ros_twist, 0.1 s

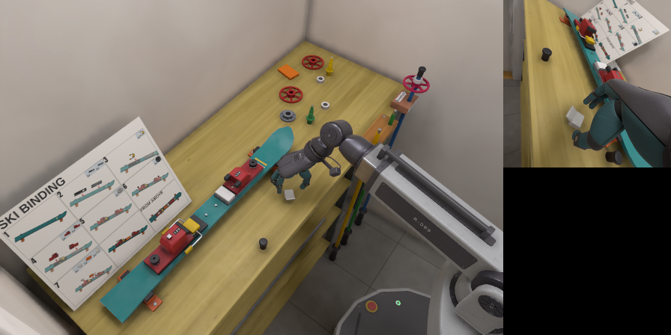R 584 -165 50, -3 0 -100, 90 44 -2, 55, tips 15 13 122, 23 82 123, 6 82 123, -9 31 78, -18 32 70. Base. Camera 456 515 1019, 21 -58 -79, -94 -35 0

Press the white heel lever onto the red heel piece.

twist: {linear: {x: 0.007, y: 0.000, z: -0.029}, angular: {x: 0.00, y: 0.00, z: 0.04}}
gripper: {position: 0.048}
thumb: {thumb_x: 0.001, thumb_y: 0.026, thumb_z: 0.000}
index: {index_x: 0.005, index_y: -0.021, index_z: 0.000}
middle: {middle_x: 0.000, middle_y: -0.026, middle_z: 0.000}
ring: {ring_x: 0.000, ring_y: 0.000, ring_z: 0.000}
little: {little_x: 0.000, little_y: 0.000, little_z: 0.000}
cmd_vel: {linear: {x: 0.000, y: 0.000}, angular: {z: 0.00}}
